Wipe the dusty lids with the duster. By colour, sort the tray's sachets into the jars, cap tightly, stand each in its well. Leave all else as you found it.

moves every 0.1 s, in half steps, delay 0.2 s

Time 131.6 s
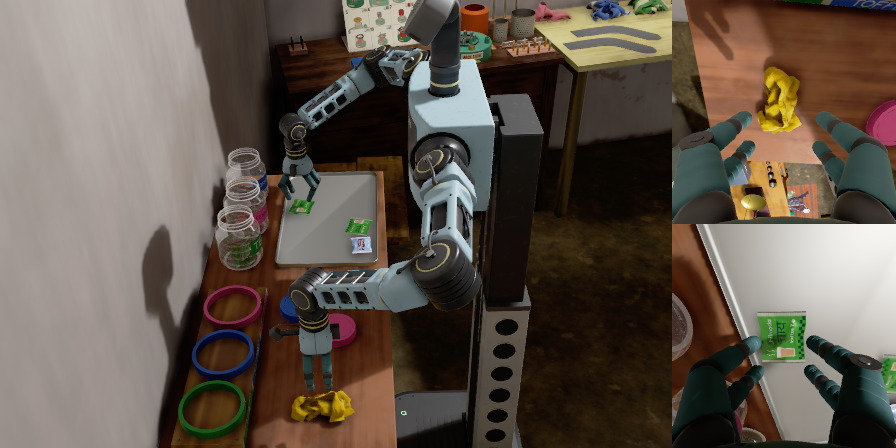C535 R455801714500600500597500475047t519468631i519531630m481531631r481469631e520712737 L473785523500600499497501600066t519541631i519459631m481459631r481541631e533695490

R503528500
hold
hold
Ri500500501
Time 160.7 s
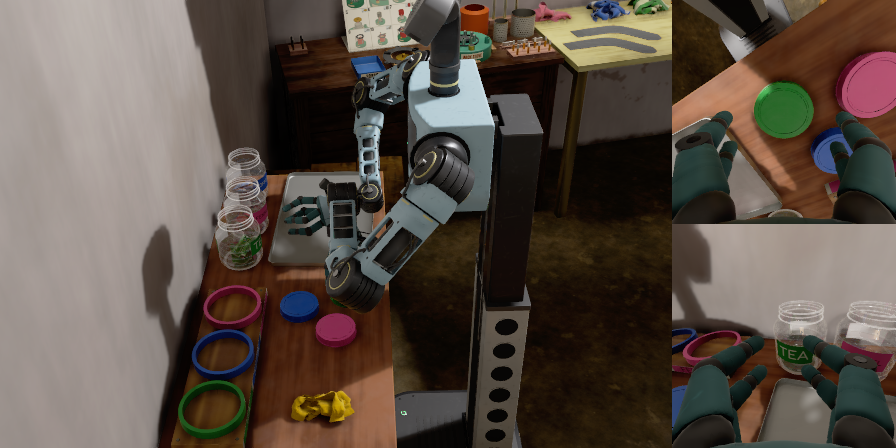C535 R453780653402517486486502599039t519472631i519527631m481528631r481473631e511729724 L489792613501600500448501415108t519562631i519438631m481438631r481562631e495740537

R503500497500502500500
hold
hold
R502498499t500496501i500505501m500505501r500495501
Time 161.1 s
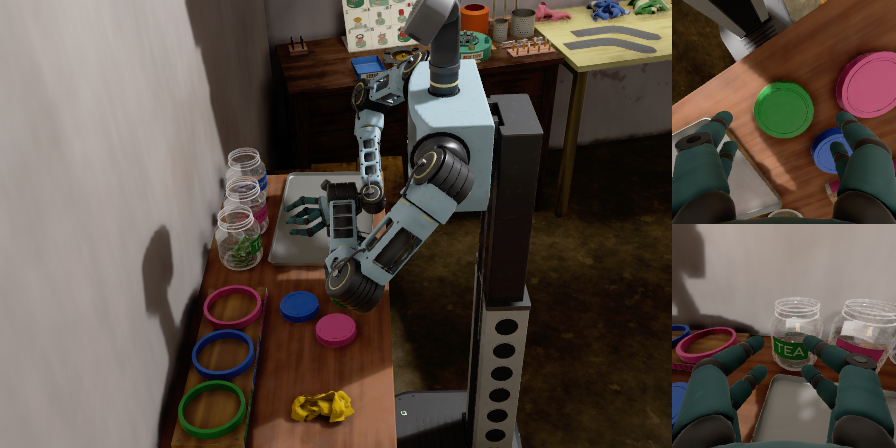C535 R453781654402518489488500599039t519472631i519527631m481528631r481473631e511730724 L489792613501600500448501415108t519562631i519438631m481438631r481562631e495740537

Rt500477502i500523502m500523502r500476502
Rt500453495i500547495m500547495r500452495
Rt500445485i500558483m500558483r500445486
Rt500456480i500548479m500548479r500453479
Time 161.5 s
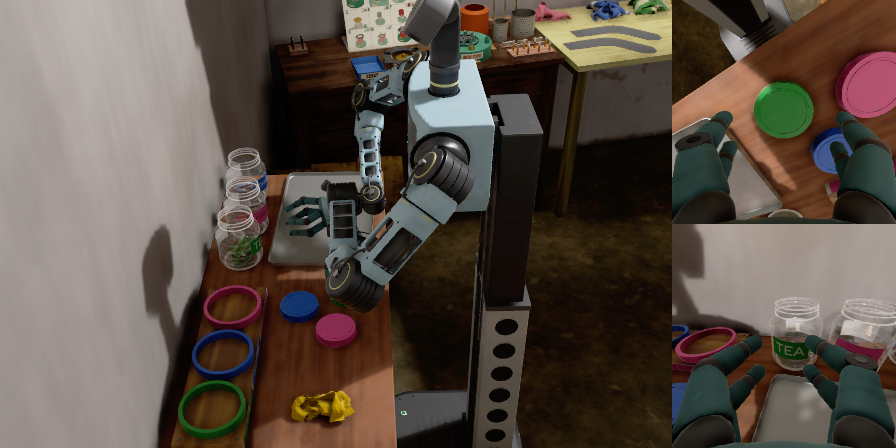C535 R453781654402518489489500599051t519466632i519533632m481533632r481467632e511730724 L489792613501600500448501415108t519562631i519438631m481438631r481562631e495740537

Rt500476484
hold
hold
R500500500t500499499i500501500m500500499r500497498 L502500499
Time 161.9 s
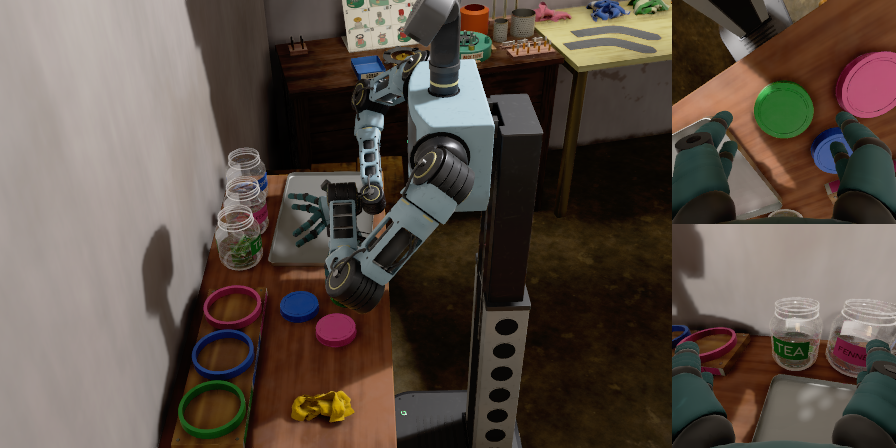C535 R453781654402518489489500599112t519409616i519590617m481590617r481412617e511730724 L489792613501600500448501415108t519562631i519438631m481438631r481562631e495740537

R490510498500506500500t500513508i500487508m500487508r500513508 L502512499
R476522497500512500500i500487508r500513508 L502528499
R452544493500524500500t500513508i500489506m500487508 L502550499
R431562490500532500500t500504502i500491505m500495503r500502500 L502566499
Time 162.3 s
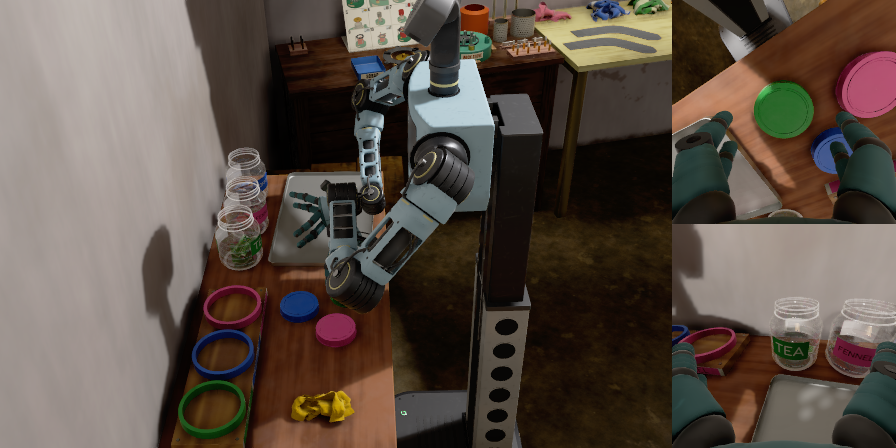C535 R453781654402518490490500599112t519410616i519591616m481590616r481411617e511730723 L489793613501600500448501415108t519562631i519438631m481438631r481562631e495740537

R417572489500538500500t500503503i500496503m500495504r500503502 L503568497500500503500
R413570493502536499500t500501500i500498501m500498501r500502501 L503558497
R415554499502528499500t500504502i500495502m500493503r500508504 L504542499
R420536505500518497500t500501500i500498501m500498501r500501501 L503528500
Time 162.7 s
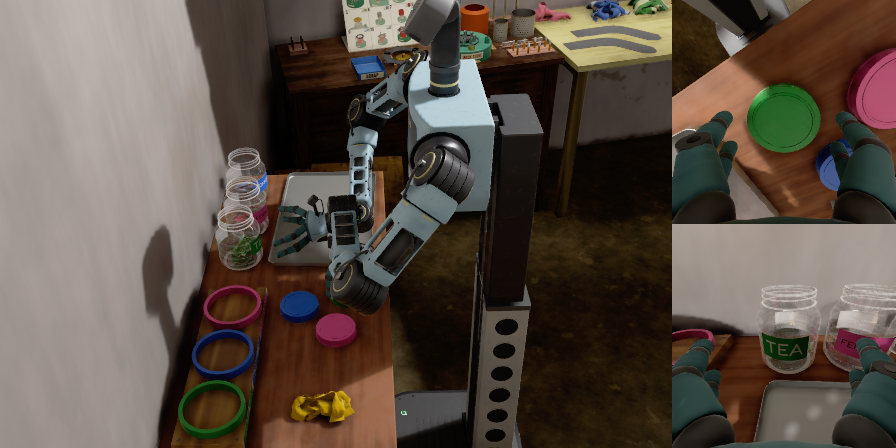C535 R442791653402517506506500600112t519422624i519578624m481579623r481422623e507738712 L489803613501600500448500415108t519562631i519438631m481438631r481562631e497742538

R425522511t500500501m500499501
R431512515499504498500
R444508511
R460504508
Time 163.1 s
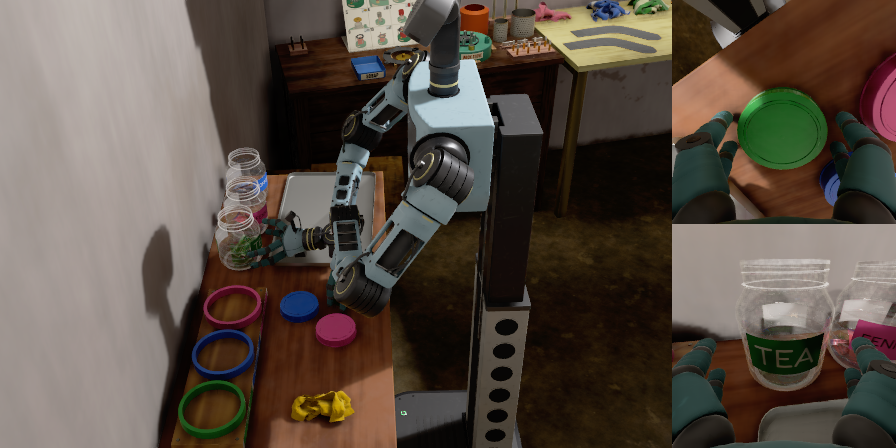C535 R428799654403517519519500598112t519424625i519576625m481576625r481425626e503743700 L489809613500600500448500415108t519562631i519438631m481438631r481562631e499744538

hold
hold
R498498501
R501498502
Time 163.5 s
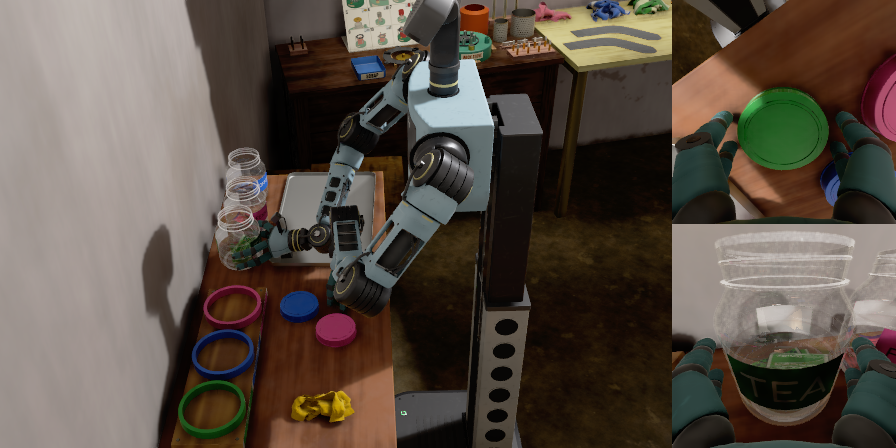C535 R419800655403517519520500598112t519424625i519576625m481576625r481424625e501742697 L489809613500600500448500415108t519562631i519438631m481438631r481562631e499744538

hold
hold
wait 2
R501498502 L503500500
hold
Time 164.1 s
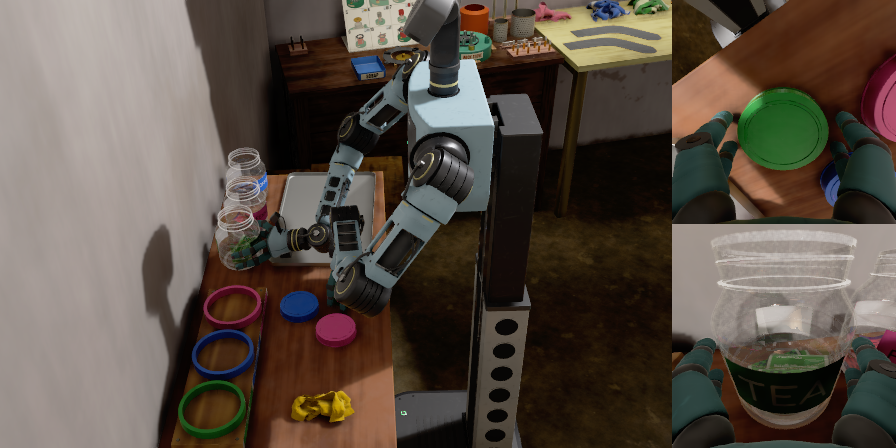C535 R419800655403518519520500598112t519424625i519576625m481576625r481424625e501742697 L489809613500600500448500415108t519562631i519438631m481438631r481562631e499744538

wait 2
Rt500509505i500496503m500494504r500507504 Lt500494500i500505500m500506500r500494500
Rt500515506i500489506m500488506r500513506 Lt500488500i500511500m500512500r500488500
Rt500514505i500489506m500488506 Lt500489500i500511500m500512500r500488500
Rt500511502i500489504m500488503r500511503 L501498502t500489500i500510500m500511500r500489500
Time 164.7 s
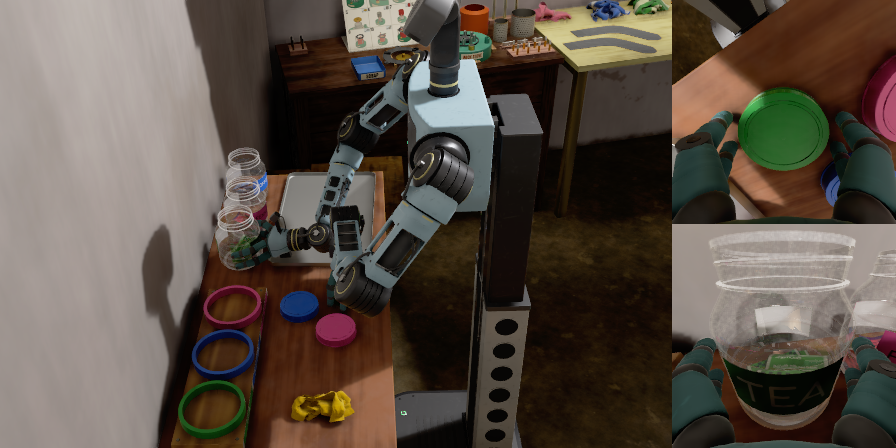C535 R419800656403518519520500598112t519428628i519574626m481574627r481426627e501742697 L489809613500600500448500415102t519559631i519440632m481441631r481559631e499744538

Rt500501500i500502499r500508501 Lt500489500i500501500m500506500r500501500
Rm500498501r500506501 Lt500493500i500512501m500512501r500487501
Rt500507502i500489504m500491503r500507502 Lt500485500i500527500m500527500r500473500
Rt500518504i500473507m500476506r500521505 Lt500478500i500540498m500539497r500462497
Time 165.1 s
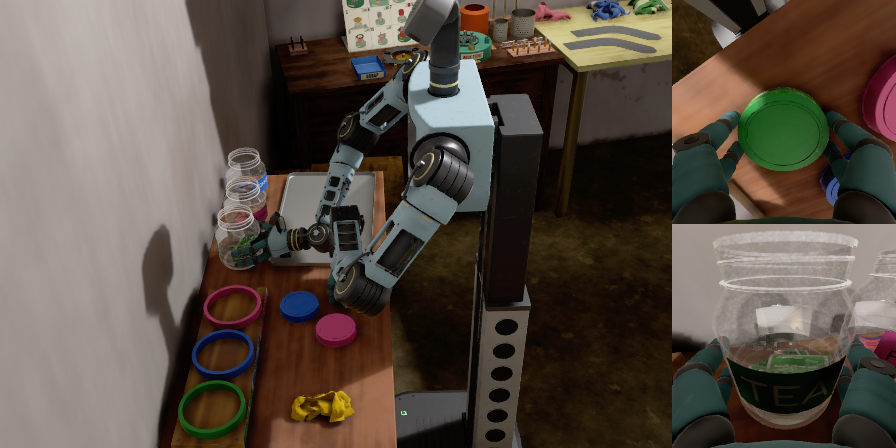C535 R419800656403518519520500598112t519436630i519568629m481565630r481437630e501742697 L489809614500600500448500415086t519549631i519447631m481448631r481552631e499744538

Rt500526504i500460507m500460505r500535504 Li500538498
Rt500528503i500458505m500457503r500539502 Li500536497
Ri500461505m500459503r500539502 L502498499t499478499
Ri500462504 L502488499
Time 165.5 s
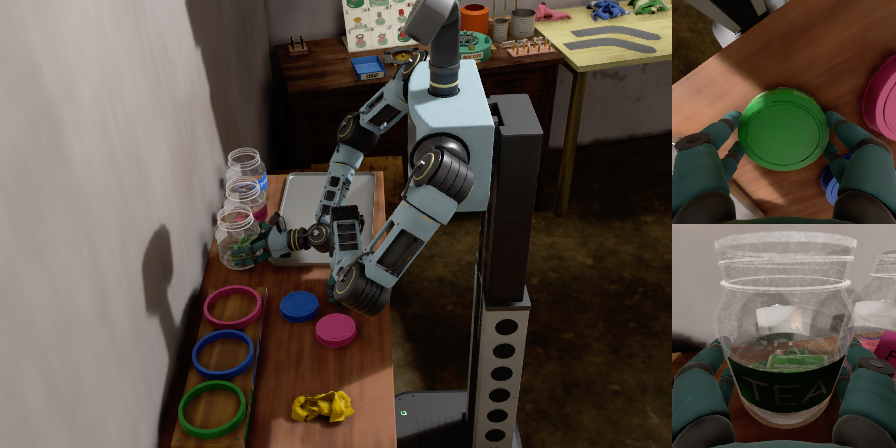C535 R419800656403518519520500598110t519438631i519565631m481563631r481440631e501742697 L489809614500600500448500415083t519548631i519449632m481450631r481551631e499744538

Rt500526503 L502474499
L493448501500498500500
L482426500500494500500e475478498
L464408502500490500500
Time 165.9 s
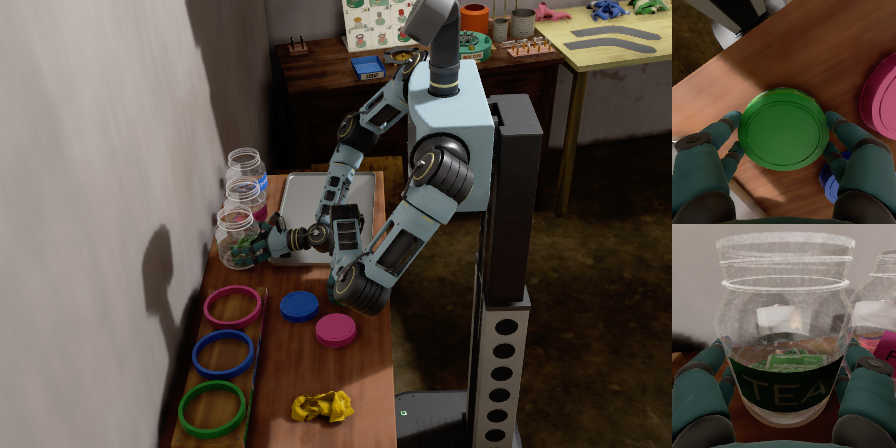C535 R419800656404518519520500598108t519439631i519564631m481562631r481441632e501742697 L489806614500600500448500415083t519548631i519449632m481450631r481550631e498743538

L450398500499486498500
L440392501499484498500
L436390502500484500500
R503490500 L434390503500484500500
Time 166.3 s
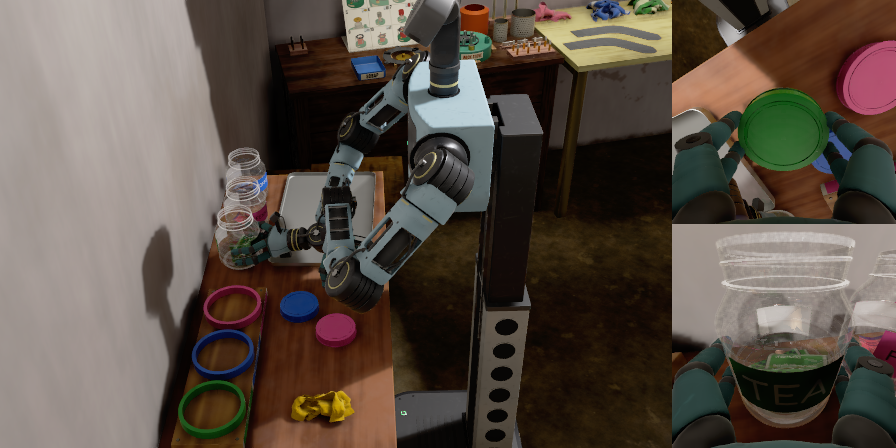C535 R419800656404518519520500598108t519439631i519564631m481562631r481441632e501742697 L484793614500600500452500412083t519548631i519449632m481450631r481550631e494739538

R507478499 L433390502500482500500
R514462498 L433390502500482500500e454442521
R529452494 L433394505500482500500e446420514
R553458489 L428408517500482500500e446414526
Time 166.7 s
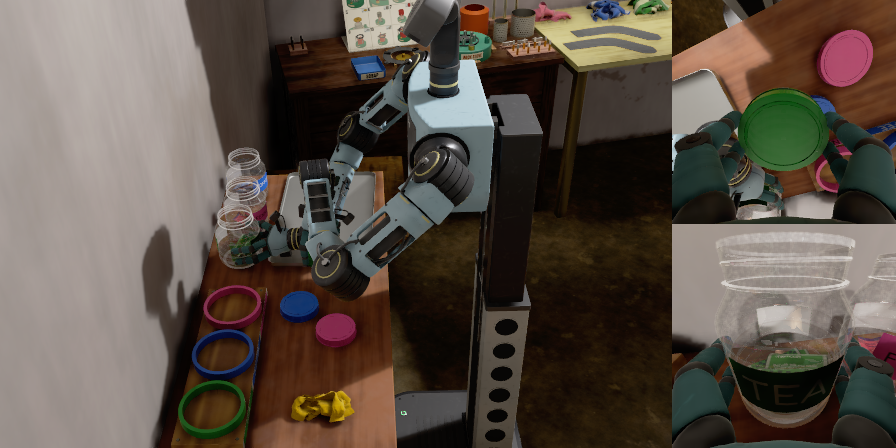C535 R419799656404518519520500598108t519439631i519564631m481562631r481441632e501742698 L472774614500600500461500408083t519548631i519449632m481450631r481550631e488733540

R577470482501498502500t500526503i500464504e511496525 L423428529500482500500e450416537
R589484474501492502500 L417454547500484500500e459428556
R586492468501484502500 L415474557500484503500
R571498463498474501500 L429488553500488503500
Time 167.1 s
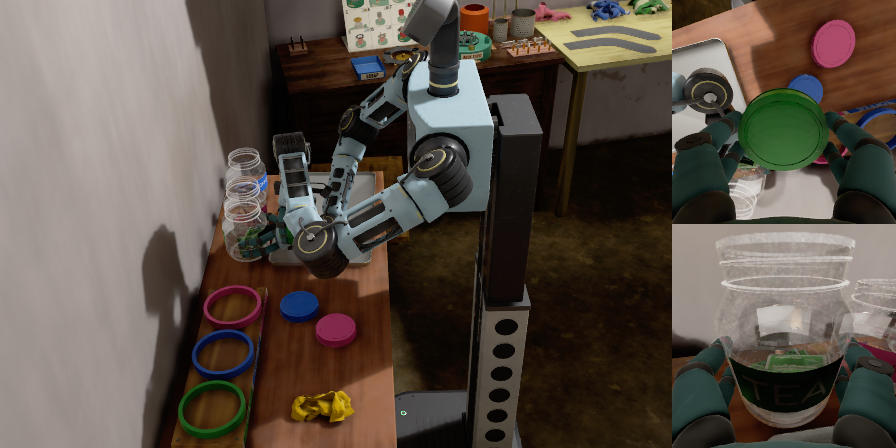C535 R427792654403518519519500598108t519440631i519564631m481562631r481441632e502740703 L459758616501600500472500404083t519548631i519449632m481450631r481550631e479720544

R553500457498464501500 L449496541501490502500
R543500452498458501500 L471500522
R538498452501456502500 L488500508
R536498450501454502500
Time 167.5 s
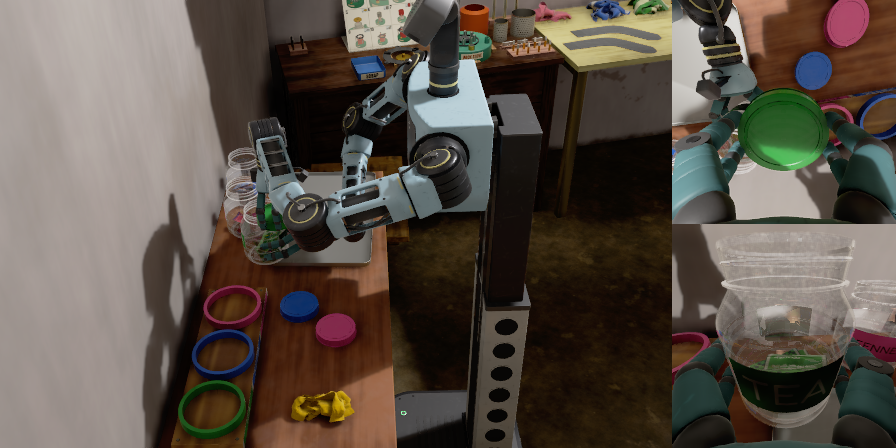C535 R439791648402518506506500600108t519440631i519564631m481562631r481441632e504739707 L447754625501600500479500402083t519548631i519449632m481450631r481550631e474712555

R535500449500454500500
R534500450500454500500 L503500497500500503500
R533500453500454500500
R533500453500454500500
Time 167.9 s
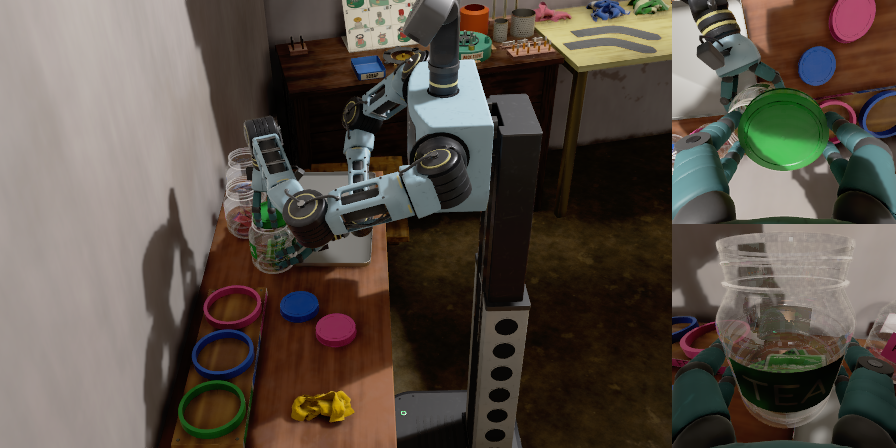C535 R445791639404517480480500598108t519440631i519564631m481562631r481441632e504737711 L445754626501600500481500402083t519548631i519449632m481450631r481550631e474712557

R532500457500456500500t500527503i500465504r500539501
R525498465500464500500
R519500473500474500500
hold
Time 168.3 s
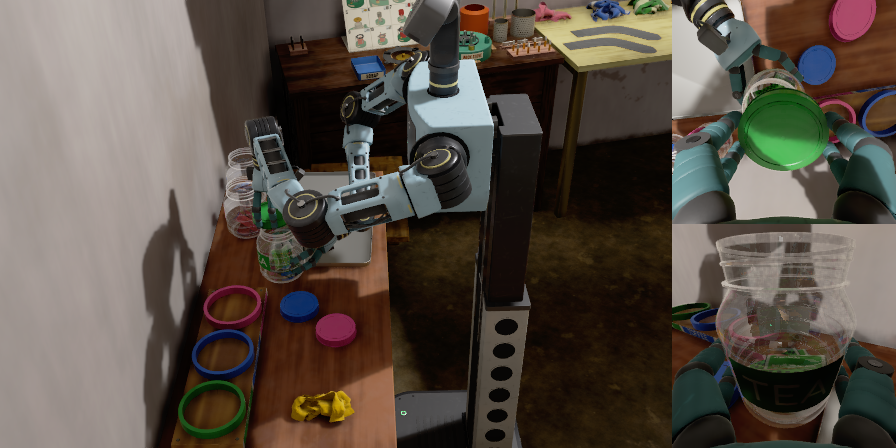C535 R451791631412517455455500589108t519440631i519564631m481562631r481441632e503733714 L445755627500600500481500402083t519548631i519449632m481450631r481550631e474712557

R506500492
hold
hold
hold
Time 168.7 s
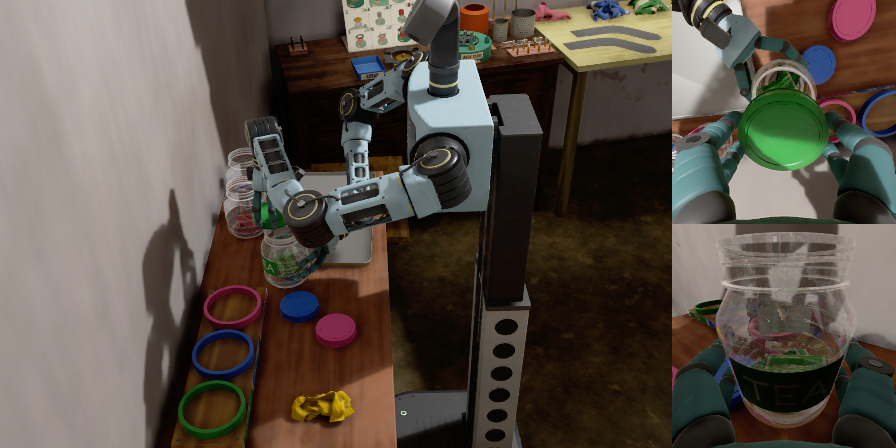C535 R453791627418517446445500583108t519440631i519564631m481562631r481441632e502732714 L445755626500600500481500402083t519548631i519449632m481450631r481550631e474712557

Ri500466504
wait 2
L513502497
L525506495
L530512492
L530514492502500499500
L523516493
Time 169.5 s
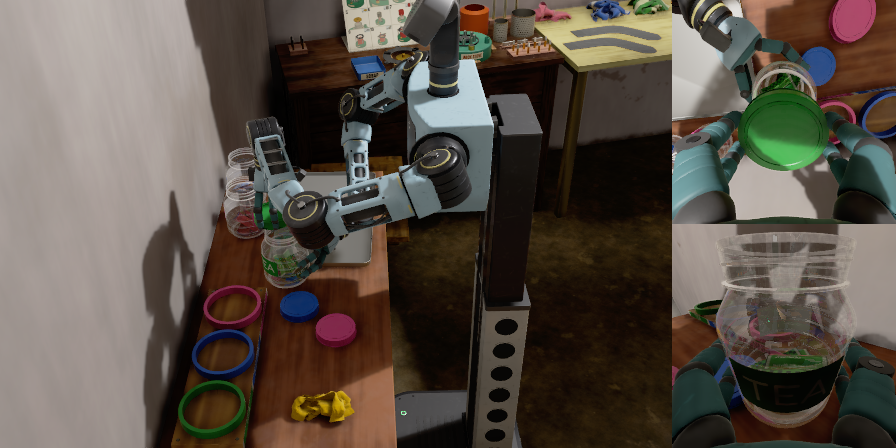C535 R453791627418517446445500583108t519440631i519564631m481562631r481441632e502732714 L447755626499600500481500402083t519548631i519449632m481450631r481550631e475713555

L515518495
L507522496499500498500
Ri500467504 L504526499
L504528499
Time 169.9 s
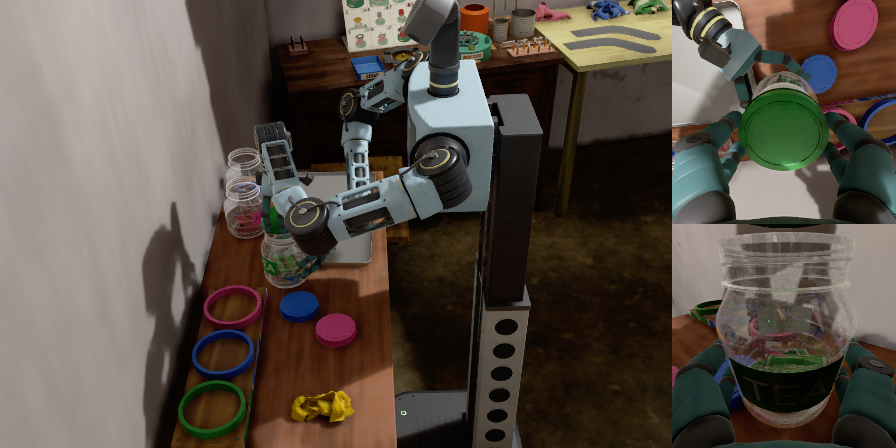C535 R453791627418517446445500583108t519440631i519564631m481562631r481441632e502732714 L450758625500600501481501402083t519548631i519449632m481450631r481550631e475715554

L503528500
L503528497
L503526497
L503518497
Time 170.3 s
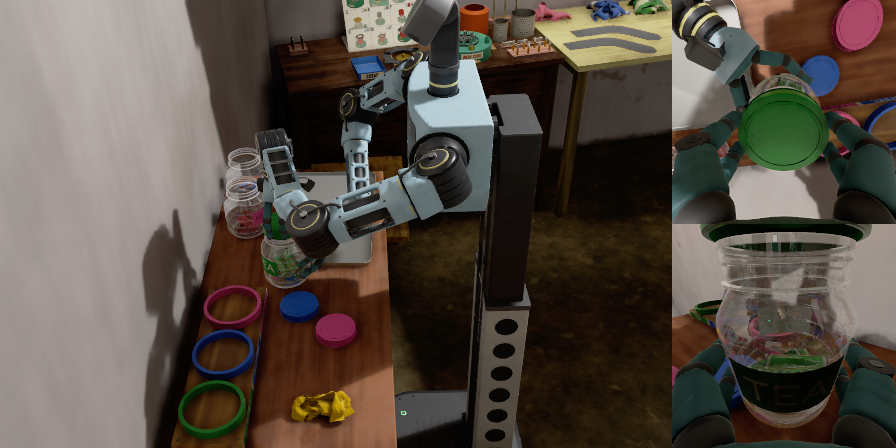C535 R453791627418517446445500583108t519440631i519564631m481562631r481441632e502732714 L450763625501600500480500402083t519548631i519449632m481450631r481550631e476717554

L502510499501500502500
hold
hold
hold
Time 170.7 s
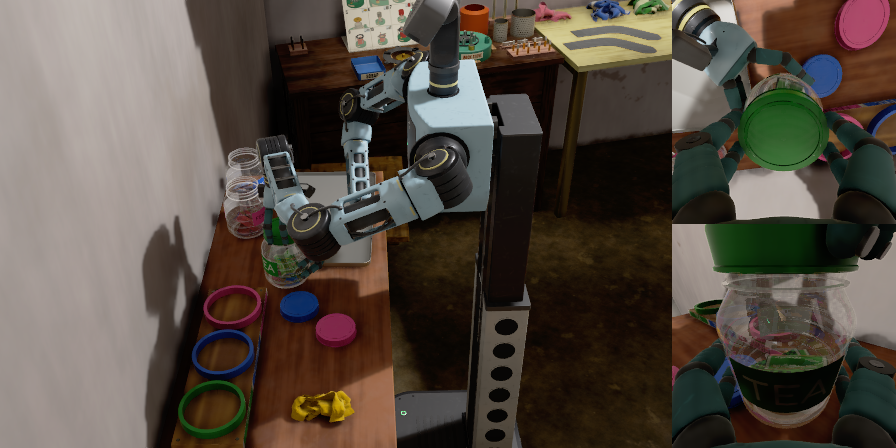C535 R453792627418517446445500583108t519440631i519564631m481562631r481441632e502732714 L450766625500600500481500402083t519548631i519449632m481450631r481551631e476718554

Rt500539501i500452502m500443498r500555496 L504500499500544500500t499468497i501550491m501551490r501449490
Rt500541501i500448501m500440496r500558495 L504500499500588500500t499465496i501553489m501554488r501446488
Rt500542500i500447500m500439495r500559494 L504500499502620499500t499465495i501554488m501555487r501445487
Rm500438495 L502500499502628499500i501554488m501555487r501445487
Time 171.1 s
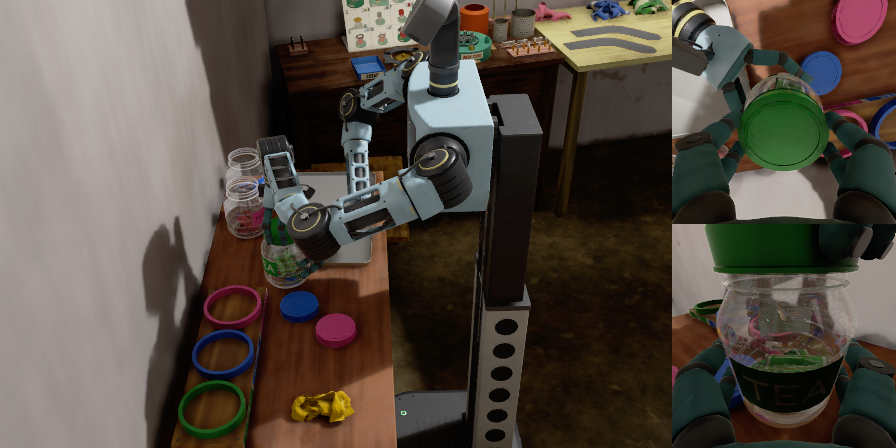C535 R453792627418518446445500583107t519440631i519564631m481562631r481442632e502732714 L450766625500600500468500405082t519548631i519450632m481450631r481550631e476718554

L502502499502632499500
L503502497500632500500
L504502499500632500500
L504500499500632500500
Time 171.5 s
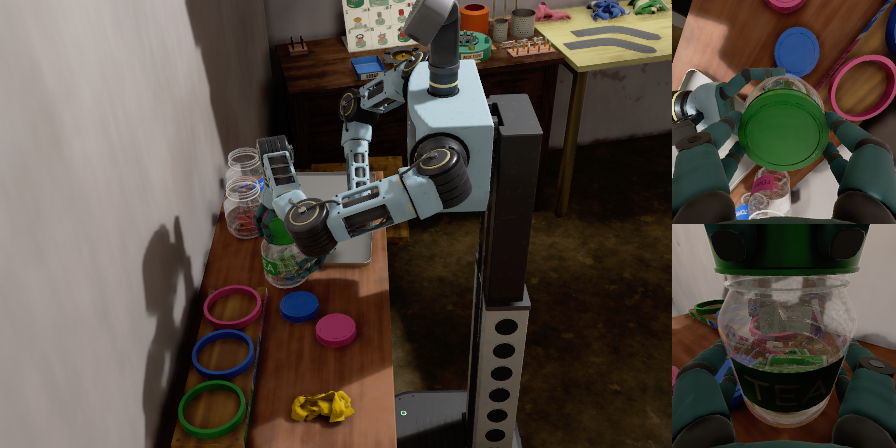C535 R453792627418517446445500584106t519441631i519564631m481562631r481443632e502732714 L450766625500600500412500453082t519548631i519450632m481450631r481550631e475714553

L504500499500632497500
L503502497500632497500
L503502497500632500500
L503502497500632500500
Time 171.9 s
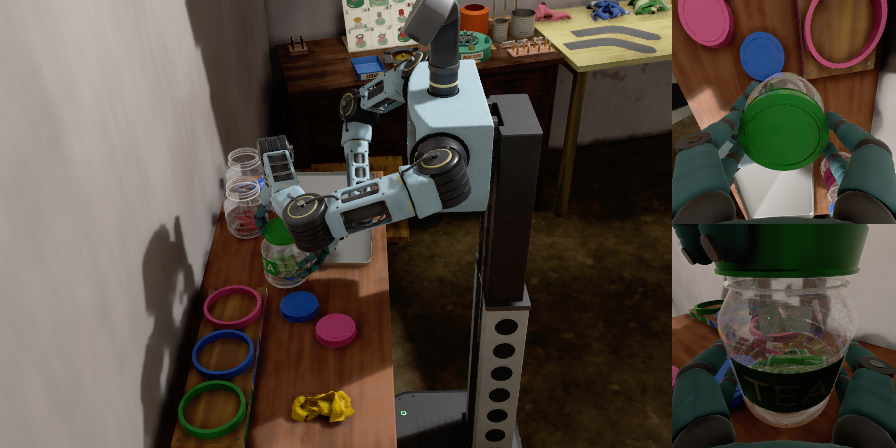C535 R454792627418517446445500584106t519441631i519564631m481562631r481442632e502732714 L450767625500600500404500529082t519548631i519450632m481450631r481550631e474711553

L503500497500632500500
L503500497500632500500
L504502499500632500500
L503502497500632500500
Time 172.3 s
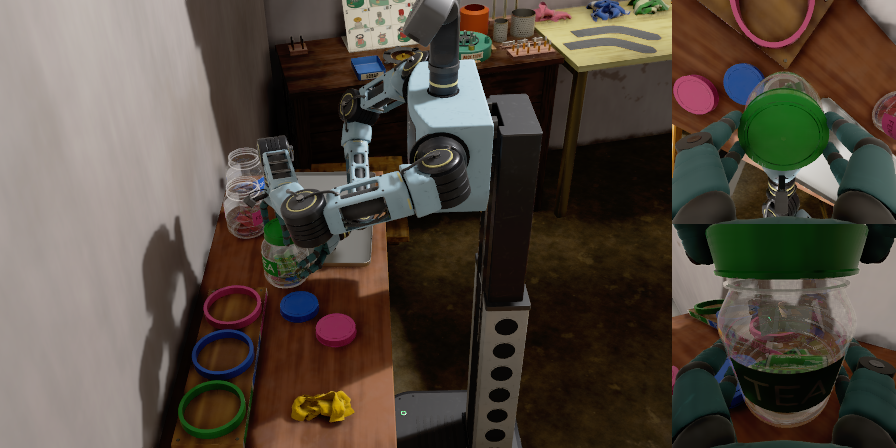C535 R453792627418517446445500583106t518441631i519564631m481562631r481442632e502732714 L450767625500600500453500588082t519548631i519450632m481450631r481550631e474708553

L503502497500632500500
L503500497502632499500
L503500497502632499500
L505500496502632499500
